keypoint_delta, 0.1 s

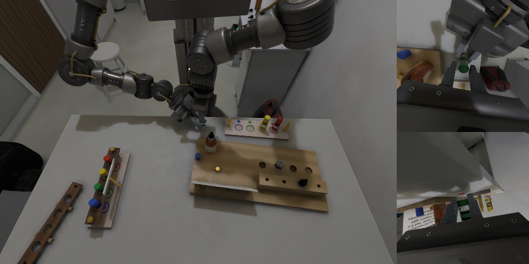R 5 640 457, 75 53 -40, 47 0 88, 23. L 10 581 454, 0 100 0, 28 0 96, 29. Base. Camera 666, -1 84 54, 100 1 0

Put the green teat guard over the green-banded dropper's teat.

R499501500511500519490499481 L500499499502499505499499497 B500500500
